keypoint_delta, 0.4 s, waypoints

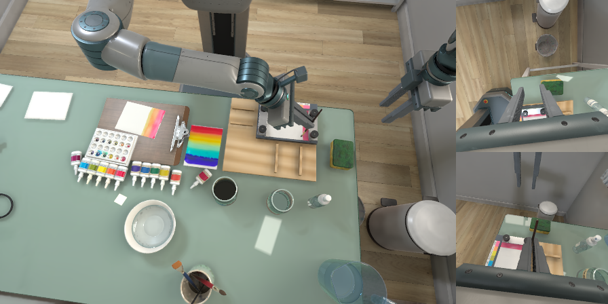R 227 621 296, 70 71 -8, -11 0 -99, 5. L 439 592 317, 0 100 0, -8 0 -100, 40. Base. Camera 770, -1 95 32, 100 1 0

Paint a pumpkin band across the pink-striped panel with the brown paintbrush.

R505509499499499494500499503 L500500500 B500500500
